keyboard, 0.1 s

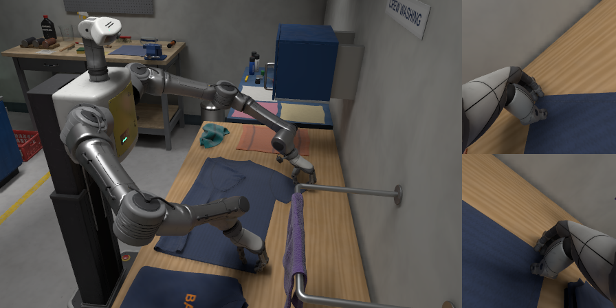R 77 932 862, -1 100 0, 97 1 -26, 28, tips 15 28 134, 25 72 135, 6 72 135, -11 74 131. L 326 932 1305, 0 100 0, -97 0 25, 27, tips 15 -29 134, 25 -73 135, 6 -72 135, -11 -73 131. Base. Camera 1749, 0 51 86, 100 -1 0

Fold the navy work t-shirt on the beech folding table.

R> a1 x9 thumb 0 1 0 index 0 -2 0 middle 0 -2 0 ring 0 -2 0 L> a1 x7 thumb 0 -2 0 index 0 2 0 middle 0 1 -1 ring 0 2 0
